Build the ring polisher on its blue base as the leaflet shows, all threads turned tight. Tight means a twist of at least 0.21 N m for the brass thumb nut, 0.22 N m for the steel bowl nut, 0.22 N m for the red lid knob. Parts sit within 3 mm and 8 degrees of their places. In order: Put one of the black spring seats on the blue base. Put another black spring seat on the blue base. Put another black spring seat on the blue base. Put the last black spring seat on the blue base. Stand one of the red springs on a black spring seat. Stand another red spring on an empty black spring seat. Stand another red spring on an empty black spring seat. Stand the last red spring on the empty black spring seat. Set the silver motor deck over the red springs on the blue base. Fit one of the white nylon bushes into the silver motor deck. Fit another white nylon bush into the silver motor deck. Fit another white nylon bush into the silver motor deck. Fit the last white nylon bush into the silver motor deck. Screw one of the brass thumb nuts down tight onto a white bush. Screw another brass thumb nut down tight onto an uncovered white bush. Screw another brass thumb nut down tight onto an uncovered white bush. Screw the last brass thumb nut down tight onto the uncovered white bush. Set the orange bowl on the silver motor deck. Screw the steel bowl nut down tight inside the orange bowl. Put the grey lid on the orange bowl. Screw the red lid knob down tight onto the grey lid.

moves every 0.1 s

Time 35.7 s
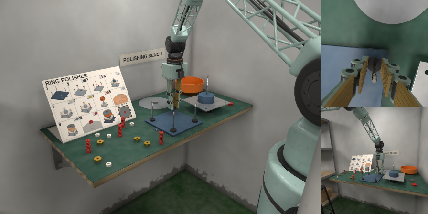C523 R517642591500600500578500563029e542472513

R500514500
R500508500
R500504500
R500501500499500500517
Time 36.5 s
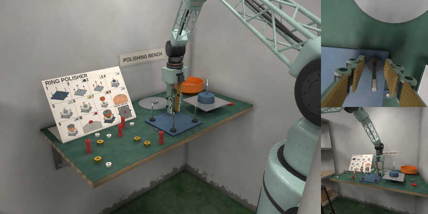C523 R517646591500600500578500563046e542475515

hold
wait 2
R500494500
R500486500
R500473500
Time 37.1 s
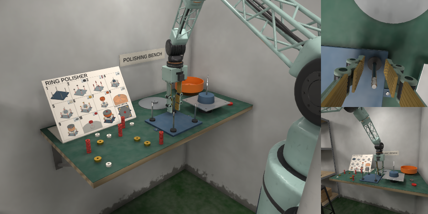C523 R517643591500600500578500563046e542473514

R500462500
R500454500500500500500
R500451500500500500488
R498457499
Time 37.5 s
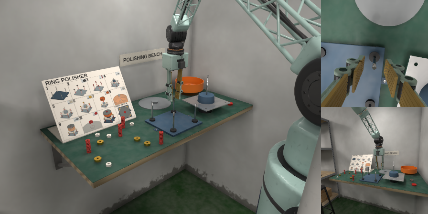C523 R517624591500600501578500563045e545460507

R494467496
R483480490
R472488482
R462496476
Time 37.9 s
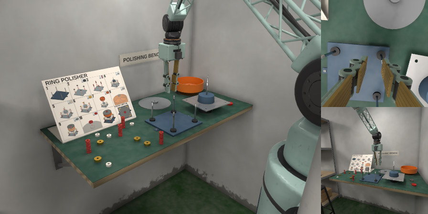C523 R510614586499600501578500563034e542453501

R456502473
R454505471
R454506471
R455508472
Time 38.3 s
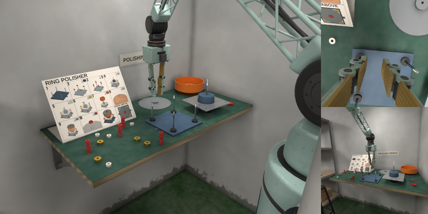C523 R490615574500600501578499563034e529451495

R455510472
R456512472
R456513472
R456516472
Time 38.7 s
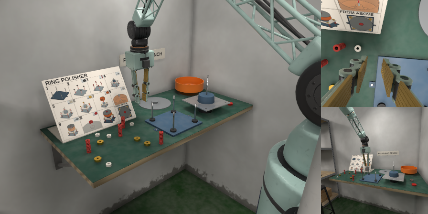C523 R470620562501600501578499563034e515454489

R458517473
R462517476
R467516480
R477514486
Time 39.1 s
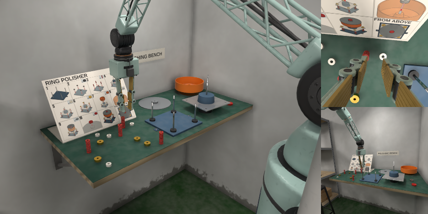C523 R453628551501600501578499563034e503459485

R488509492
R495503496
hold
hold
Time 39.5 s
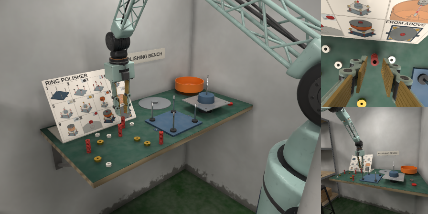C523 R449630549500600501578499563034e501461484

hold
hold
hold
R500505500
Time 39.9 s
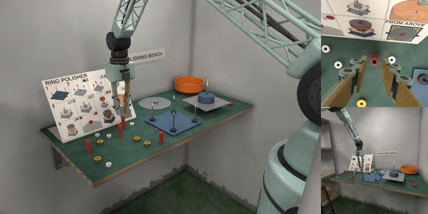C523 R450630549500600500578500563034e501461484

R500511500
R500518500
R500520500
R500517500
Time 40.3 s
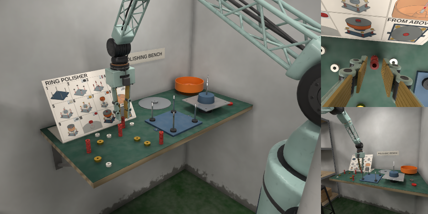C523 R450638549500600500578500563034e499466486

R500511500
R500505500
hold
hold
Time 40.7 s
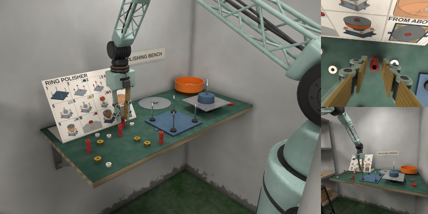C523 R450640549500600500578500563034e499468487

R500500500500500500474
hold
hold
hold
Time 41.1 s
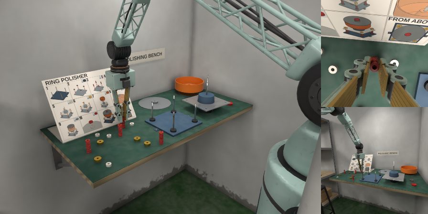C523 R450640549500600500578500563019e499468487

hold
hold
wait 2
R504495502
R509489505
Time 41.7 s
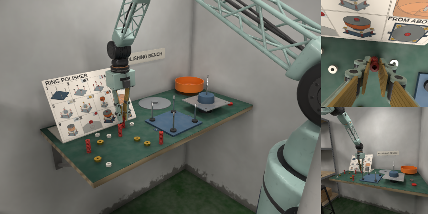C523 R450639549500600500578500563019e499467487

R518482511
R527478517
R535474523
R540473526
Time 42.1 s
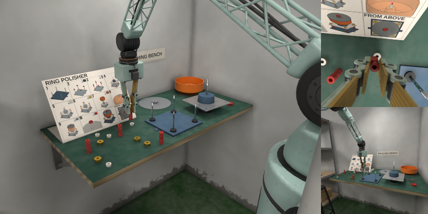C523 R461630556499600501578500563019e509460489

R542474526
R542474526
R542476527
R542478527
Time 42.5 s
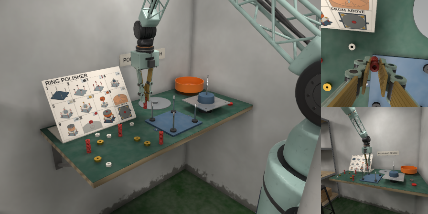C523 R480619568499600500578501563019e523453493

R543479528
R544480528
R544482528
R544486528
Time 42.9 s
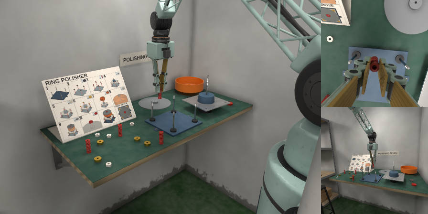C523 R499610580499600500578501563019e536450497

R541491527
R537496523
R526501516
R515503510
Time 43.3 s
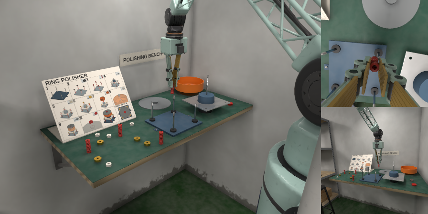C523 R515608590499600499578501563019e546451502

R506502505
R502500501
hold
hold
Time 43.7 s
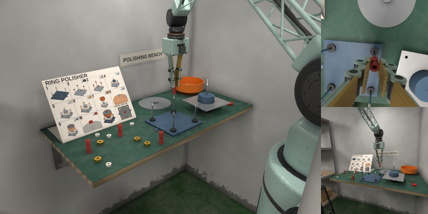C523 R517608591500600500578500563019e546451502

R499505500
R500509500
R500510500
R500510499
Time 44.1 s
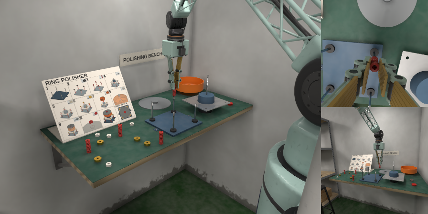C523 R517611591500600500578500563019e546453503

R500517500
R500526500
R500532500
R500534500
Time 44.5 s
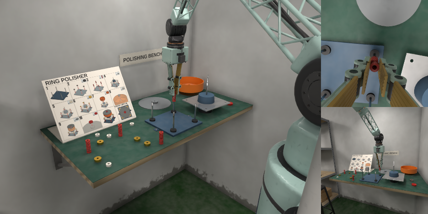C523 R517621591500600499578500563019e545459507

R500533500
R500528500
R500518500
R500510500
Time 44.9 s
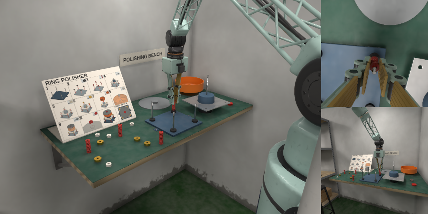C523 R517634591500600500578500563019e543467511

R500504499
R500501500500500500515
R500500500
hold
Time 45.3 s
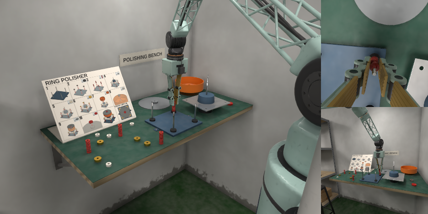C523 R517635591500600500578500563021e543467511

hold
hold
hold
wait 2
R500494500
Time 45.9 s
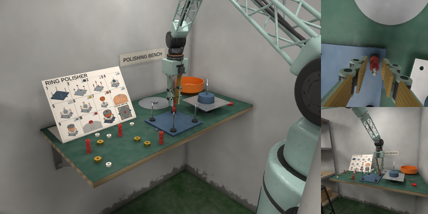C523 R517635591500600500578500563034e543467511

R500486500
R500473500
R500464500
R498463498
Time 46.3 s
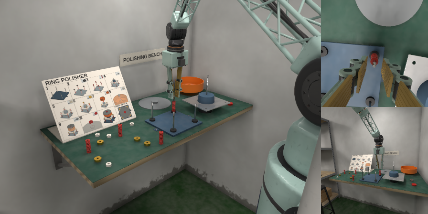C523 R517622591500600501578500563034e545460507

R495469495
R485479486
R475487477
R466495469
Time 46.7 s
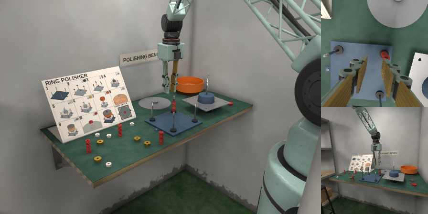C523 R508614583500600501578500563034e542452501

R462500464
R460502462
R460504463
R461507463
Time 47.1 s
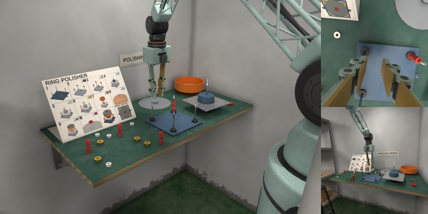C523 R491615567501600501578499563034e530447492

R461508463
R461509463
R461509464
R461511463
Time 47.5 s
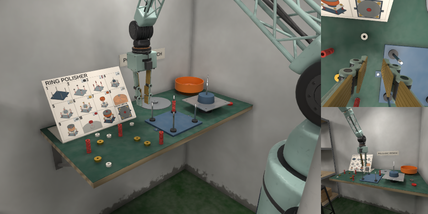C523 R474619551501600501578499563034e518447485

R461512464
R462514464
R463515464
R466516468
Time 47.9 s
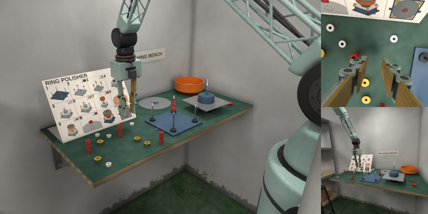C523 R457625535501600501578499563034e505449478

R471516473
R480512481
R488507489
R495503495
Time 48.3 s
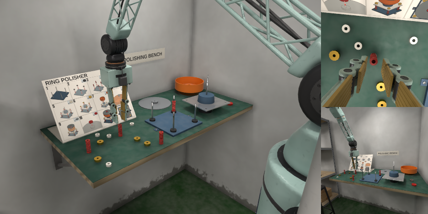C523 R449630528501600501578499563034e497452474

hold
hold
hold
hold
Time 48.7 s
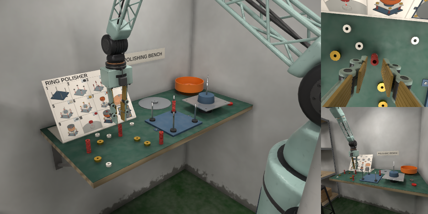C523 R449630527500600500578500563034e497452474

R500505500
R500511500
R500518500
R500520500
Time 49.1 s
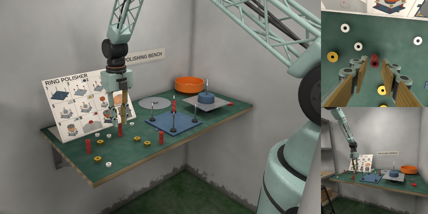C523 R449636527500600500578500563034e496455475

R500517501
R500511500
R500505500
R500501500
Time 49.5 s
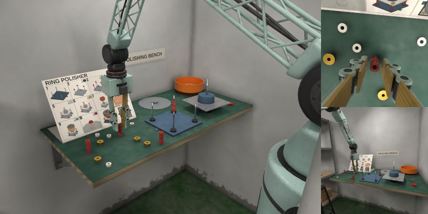C523 R449640527500600500578500563034e495459477

hold
R500500500500500500474
R500500500
hold
hold
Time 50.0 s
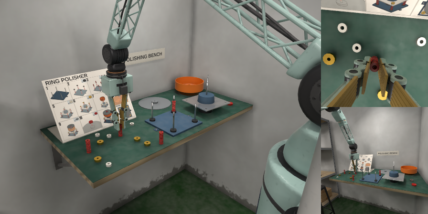C523 R449640527500600500578500563019e495459477

hold
hold
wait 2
R503496503
R508490507
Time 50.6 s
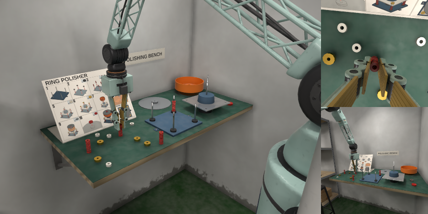C523 R449639528500600500578500563018e495458477

R516482515
R523476522
R528472528
R531470531500501500500
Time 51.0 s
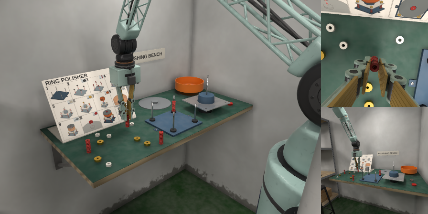C523 R459630537499600500578501563018e505452480

R534470533
R534470533
R534471533
R533473532
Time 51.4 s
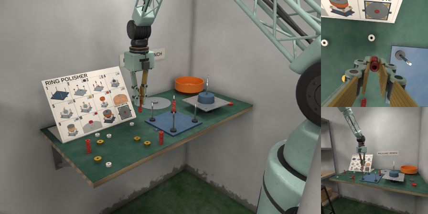C523 R474616551499600500578501562018e518445484

R531476531
R528482527
R520490520
R512496512
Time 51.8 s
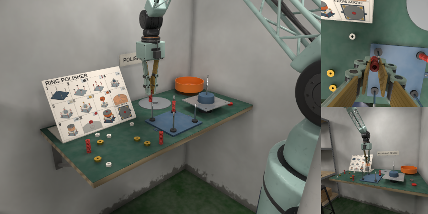C523 R486608563499600499578501562018e528443487

R504500505
hold
R500500500
hold
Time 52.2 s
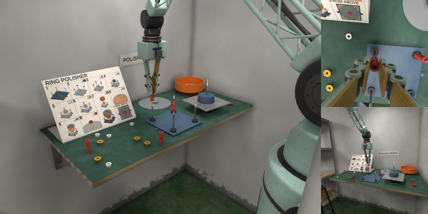C523 R487608564500600500578500562018e528443488

hold
hold
R500504500
R500508500
R500510500
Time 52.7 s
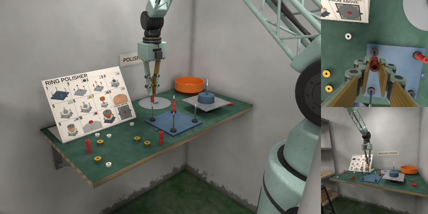C523 R487610564500600500578500562018e528444488

R500511500
R500518500
R500525500
R500531500
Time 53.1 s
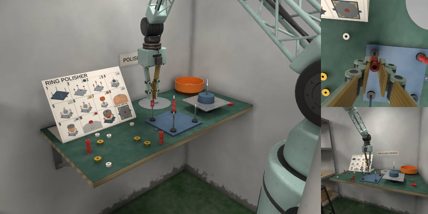C523 R487618564500600500578500562018e526449491

R500534500
R500534500
R500528499
R500518500
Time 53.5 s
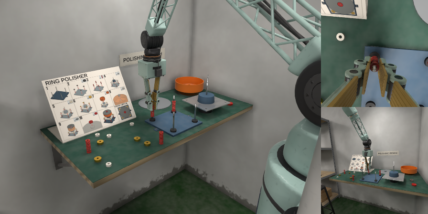C523 R487632564500600500578500562018e523458497

R500510500
R500504500
R500501500500500500516
hold
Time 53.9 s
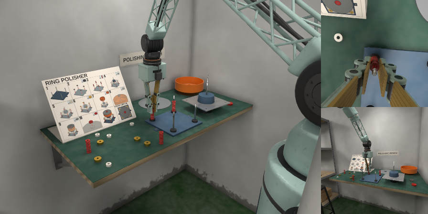C523 R487635564500600500578500562019e523459497

hold
hold
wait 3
R500499500
R500494500
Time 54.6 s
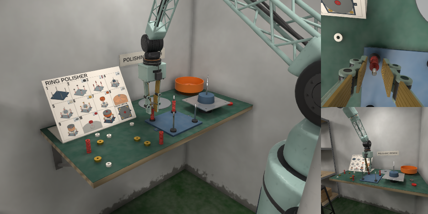C523 R487635564500600500578500562034e523459497

R500487500
R500476500
R500467499
R499464498
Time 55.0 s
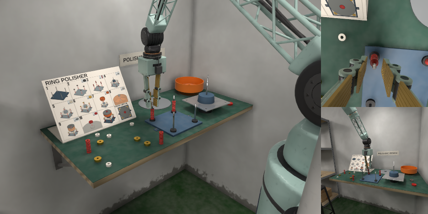C523 R487625564500600500578500562034e525453494

R497469497
R489479489
R480488478
R471495469
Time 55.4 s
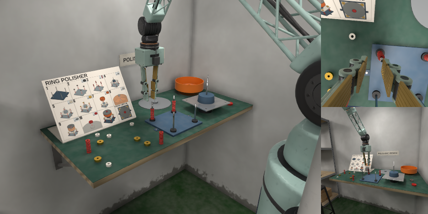C523 R482615559499600500578500562034e524445487

R467499464
R465503461
R464504461
R465506462
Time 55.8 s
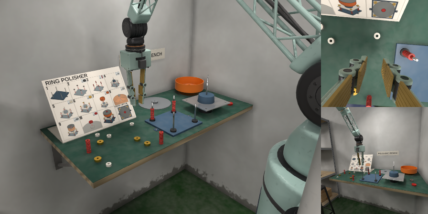C523 R467615542500600501578499562035e513443478

R465507462
R465508461
R465509462
R466509463
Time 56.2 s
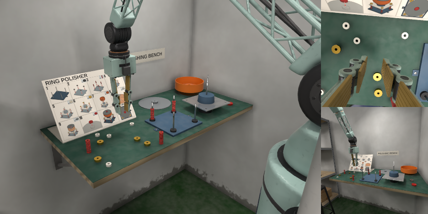C523 R451619526501600501578499562034e502443469

R466510462
R466511462
R466512462
R466513462
